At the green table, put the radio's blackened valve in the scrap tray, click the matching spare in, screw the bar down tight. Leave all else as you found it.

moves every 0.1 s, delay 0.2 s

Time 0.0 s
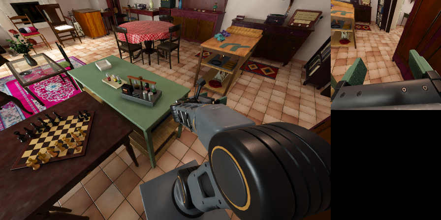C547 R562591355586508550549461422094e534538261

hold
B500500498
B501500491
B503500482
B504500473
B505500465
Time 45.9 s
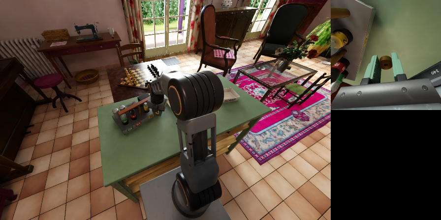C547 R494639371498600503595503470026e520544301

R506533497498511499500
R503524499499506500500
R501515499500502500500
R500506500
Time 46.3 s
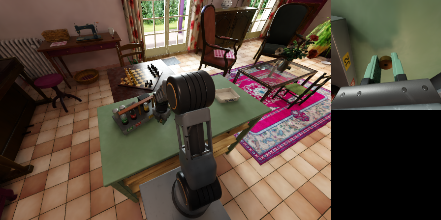C547 R499657368500600500586500449026e519549310

hold
hold
hold
R500500500
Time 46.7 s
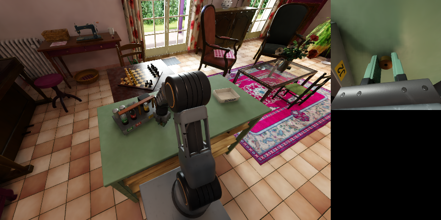C547 R499660368500600500586500448026e518549311

hold
R500501500
R500502500
R500503500
R500504500
R500505500
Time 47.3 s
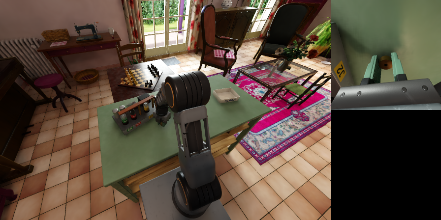C547 R499661368500600500586500448026e518550312

R500505500
R500505500
R500500500
hold
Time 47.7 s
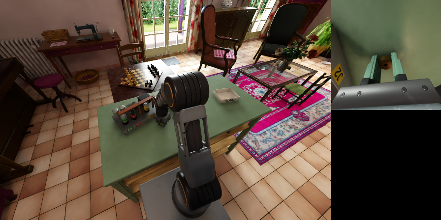C547 R499662369500600500586500448026e518550313

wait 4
R500500500500500500518
hold
hold
hold
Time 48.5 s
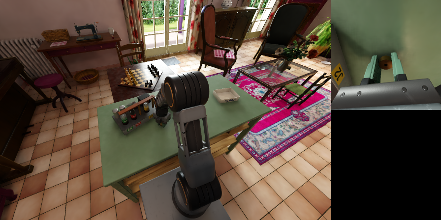C547 R499662368500600500586500448026e518550312

hold
hold
R500498500
R500489500
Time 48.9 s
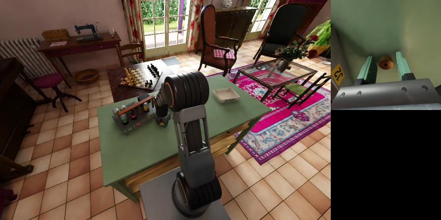C547 R499662368500600500586500448044e518550312

R500479500501501499500
R499469501503502496500
R498462502505503492500
R495456504507503489500
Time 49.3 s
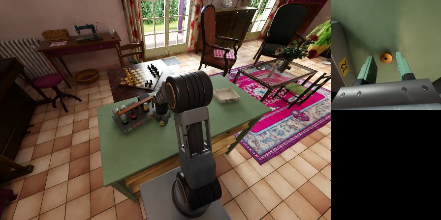C547 R499655368502600501585499447044e519548309

R491454506509504488500
R486456509511504488500
R482459510512504488500
R477464511513504489500
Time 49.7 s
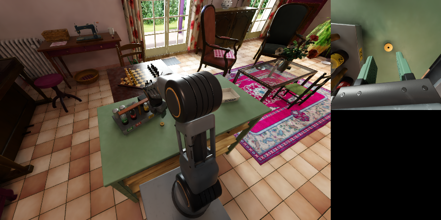C547 R495633371521597515581492442044e518543298

R474469512513504490500
R472474513513505491500
R471478514514505491500
R469484514515505492500
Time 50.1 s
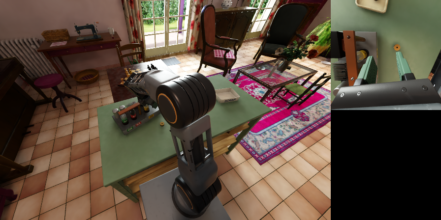C547 R484619376537587532575492434044e513544297

R469490514514505493500
R470497513513505492500
R473504511513505492500
R482509508510504494500
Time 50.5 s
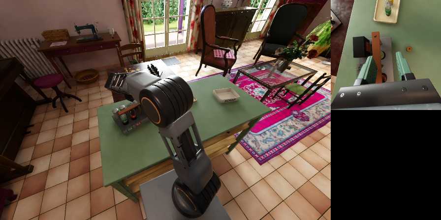C547 R470614382550574546569498427044e502550302

R492510504505502495500
R498506502502501497500
hold
hold
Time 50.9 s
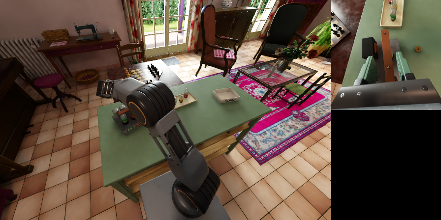C547 R465617384558564550565500424044e495555305

hold
hold
R500508499
R500515499500501500500
R499517499
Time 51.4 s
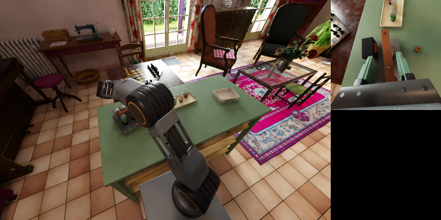C547 R465619384558565550565500424044e495555306

R500515499500501500500
R500509500500501500500
hold
hold
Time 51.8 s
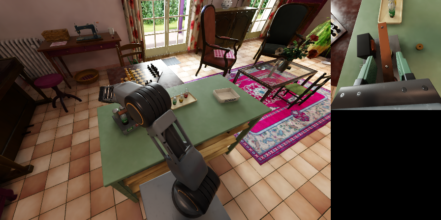C547 R465625384559564549564500423044e493557307

R500500500500500500460
R500500500500500500460
R500500500500500500460
hold
R500500500500500500465
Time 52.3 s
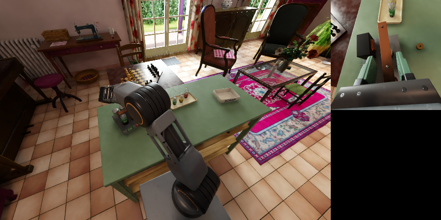C547 R465625384559564549564500423035e493557307

hold
hold
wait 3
R500491500
R501483499
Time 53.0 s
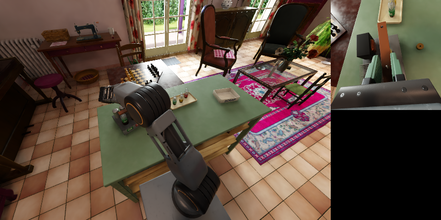C547 R465625384559564549564500423023e493557307

R501480497502499501500
R502482493504498502500
R506491479504496502500
R510504465503493500500
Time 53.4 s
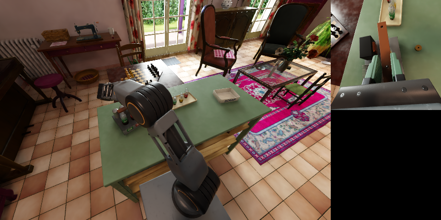C547 R465618383558564551565502424023e496554304

R511518461502491499500
R511529463500491498500
R510537466499491498500
R508541471498492498500
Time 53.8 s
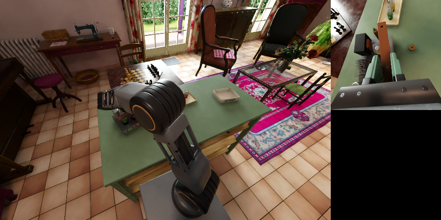C547 R468620371552562559572506431023e501547296

R506545477497493498500
R504547483496494499500
R503545488497496500500
R501538493497497501500
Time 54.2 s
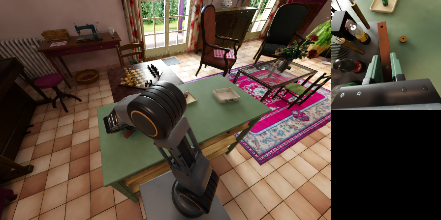C547 R472641357546562564581501441023e498548293

R500527497
R501517499
R500508500
hold
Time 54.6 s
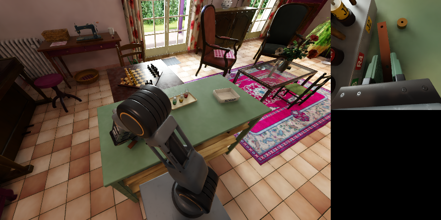C547 R473656354543564564583500444023e492553297

hold
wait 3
R500501501
R500502501
R500504500
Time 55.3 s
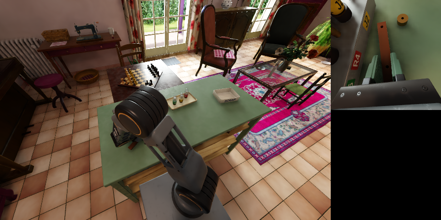C547 R473657354543564564583500444023e491554297

R500505499
R500505500
R500505500
R500505500
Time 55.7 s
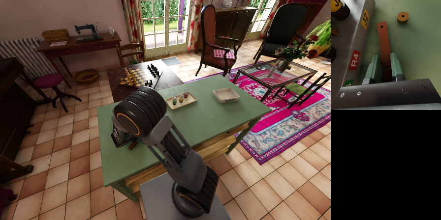C547 R473659354543564564583500444023e490555298

R500500500
hold
hold
hold
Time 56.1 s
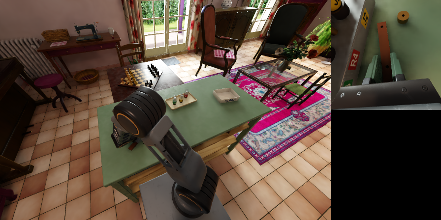C547 R473659354543564564583500444023e490555298

hold
hold
R500500500500500500520
hold
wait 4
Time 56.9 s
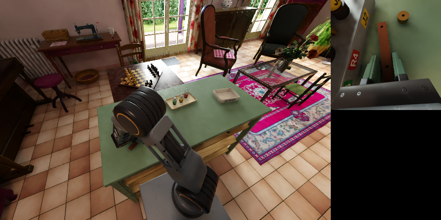C547 R473659354543564564583500444039e490555298

R501494500
R501485500499499500500
R499478501496493502500
R496476503491483505500
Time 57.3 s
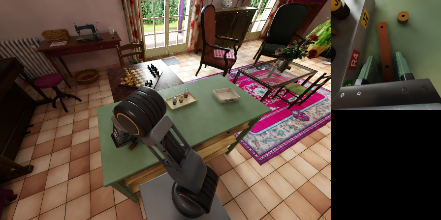C547 R473657354543564564583500444043e492553297

R493474506488473507500
R491471509490467508500
R490469512494465507500
R489469514498463506500
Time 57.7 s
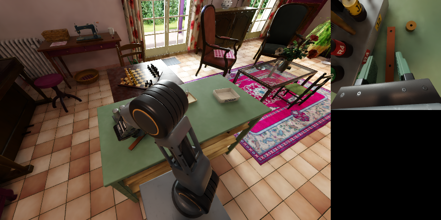C547 R471646356517576563596502472043e509543289

R488471514502465505500
R488476512505470503500
R489479512507473502500
R487480515509472502500
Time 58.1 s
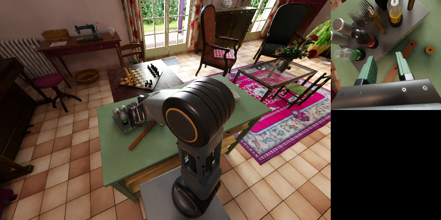C547 R466633362477576561596509525043e521539283

R484480518511470501500
R485486516511474501500
R488495512508481501500
R492498507505489500500
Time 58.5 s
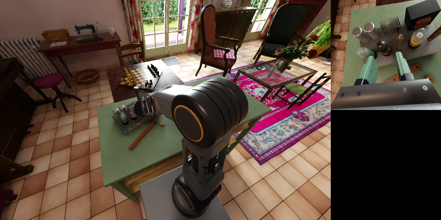C547 R460624369450567555576504565043e522539286

hold
R500500500500499500500
R500500500
hold
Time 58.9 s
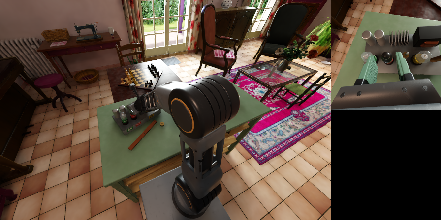C547 R457624371442564551566500575043e521540288

R500500500
R498506502
R494515504
R492520505
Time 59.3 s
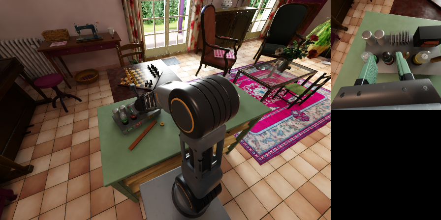C547 R457624372442564551566500575043e521540289

R492520506
R493519507
R493519507
R493517506
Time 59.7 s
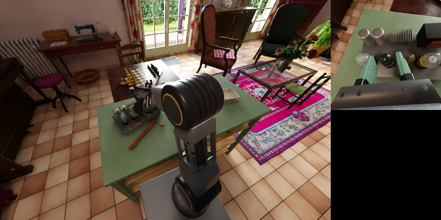C547 R453633374442564551566500575043e515543297

R494514505
R496509503
R499504501
hold
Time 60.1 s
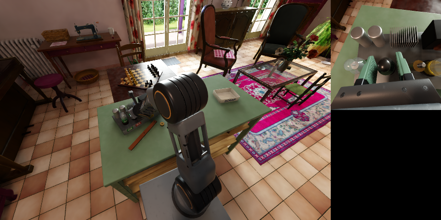C547 R451639376442564551566500575043e512546301

R501500500500500500460
R500500500500500500460
R500500500500500500460
hold
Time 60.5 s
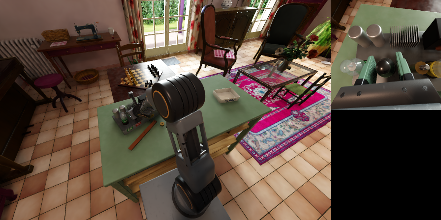C547 R451640377442564551566500575043e512546302

R500500500500500500463
hold
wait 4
R500494500
R500488500
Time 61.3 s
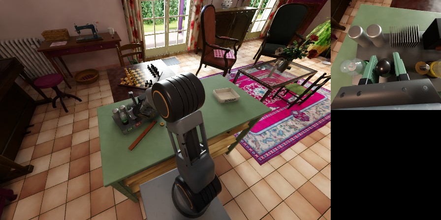C547 R450640377442564551566500575032e512546302

R501483499
R500487500
R500493501
hold
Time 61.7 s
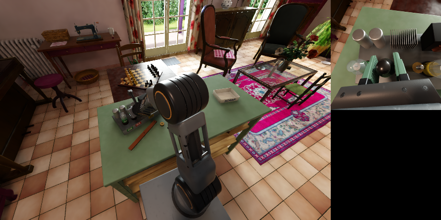C547 R451635376442564551566500575032e514545299

hold
hold
R500487499
R501473499501500501500
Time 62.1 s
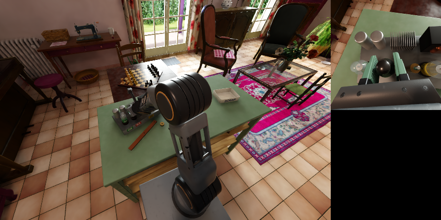C547 R451634377442564551566500575032e514544299

R506461497504501503500
R511455496506501505500
R518452497506502506500
R525453500506504506500
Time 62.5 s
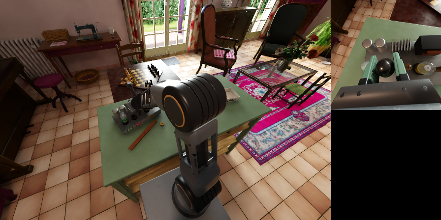C547 R453618376440558555567499575032e521540289

R534460504506506505500
R542469508504508503500
R547477512502510502500
R550485514501512501500
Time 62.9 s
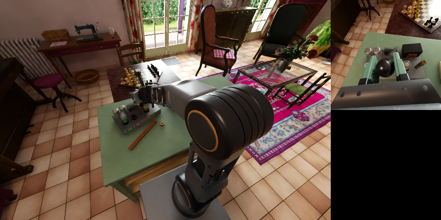C547 R465602377440550563572498570032e528538279

R552492516500513501500
R553496517499513501500
R553499518498513500500
R553503518497513500500
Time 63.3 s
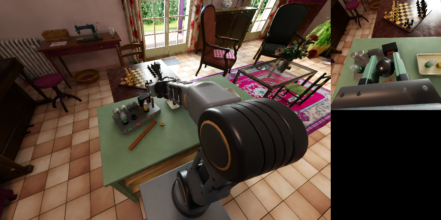C547 R491595384453548574584500554032e532538270

R553506519497513500500
R553507519496513500500
R553509519495512500500
R552511519495512500500
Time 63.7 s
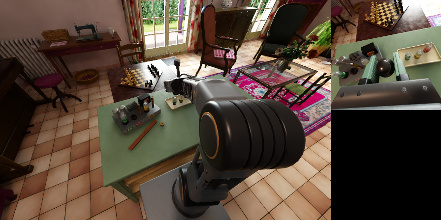C547 R515597392467551579593503537032e531538273

R552512520495512500500
R551513520495511500500
R551514520495510500500
R551515520495510501500
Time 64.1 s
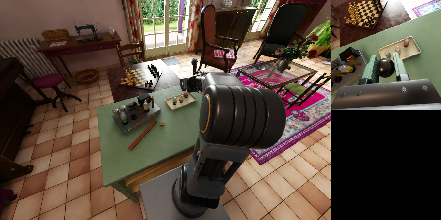C547 R538602400481557580598505520032e533538283

R550516519496510501500
R549516520496509500500
R548517521496508500500
R549518521496508500500
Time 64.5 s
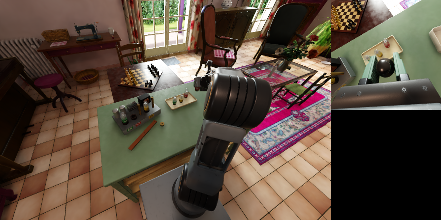C547 R560608408491563577600507506032e540542296

R549518521497508500500
R548519521498508500500
R547520522498507500500
R547520522498507499500
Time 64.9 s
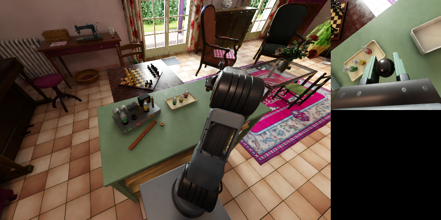C547 R582617418500567575599508494032e549549309

R546521523499506499500
R545521524500506498500
R545522525500506498500
R543523525501505497500
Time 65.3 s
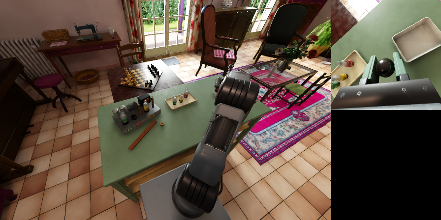C547 R602626427508568573599506484032e559562321

R540524527502505497500
R535524528503504496500
R526520524504503496500
R516515518504502497500
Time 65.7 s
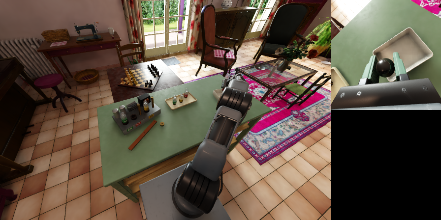C547 R620636439516566573597502477032e569582332

R507508510502501498500
hold
hold
hold
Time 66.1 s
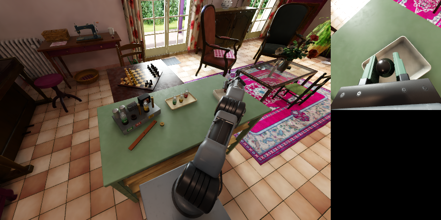C547 R625640443519564575597500475032e571591335

hold
hold
R500511501
R500522501
R499525501
